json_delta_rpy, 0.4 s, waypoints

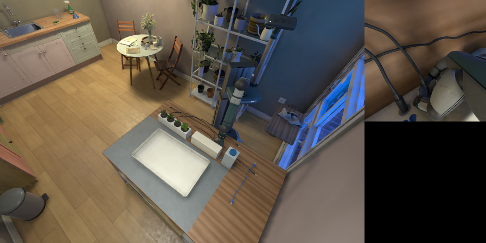R 514 -320 852, -3 -68 -73, 44 65 -62, 1, tips 20 35 106, 19 57 108, 6 45 62. Base. Camera 1271 -690 2159, -63 6 -77, 8 100 2

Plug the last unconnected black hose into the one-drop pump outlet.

{"arm": {"position": {"x": -2.0, "y": 2.9, "z": 0.0}, "rotation": {"roll": -0.4, "pitch": -0.9, "yaw": -1.0}, "grip": 0.00, "thumb": {"thumb_x": -0.4, "thumb_y": 15.4, "thumb_z": -8.1}, "index": {"index_x": 3.7, "index_y": -16.2, "index_z": -10.1}, "middle": {"middle_x": 0.0, "middle_y": -0.5, "middle_z": 0.4}}, "base": {"forward": 0.2, "left": 0.0, "turn_left": 0.0}}
